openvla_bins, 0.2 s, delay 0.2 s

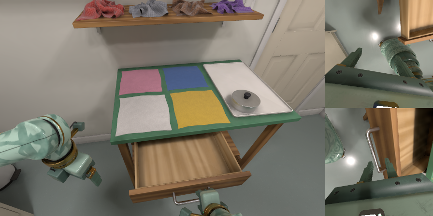R 131 321 527, -8 24 97, -12 -97 23, 34. L -237 203 454, 1 71 71, 95 22 -23, 93. Base. Head -8 45. Camera 1374, 0 -71 -71

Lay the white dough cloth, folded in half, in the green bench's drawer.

118 96 126 107 131 125 138 135 116 143 127 147 147 192 128 128 128 128 128
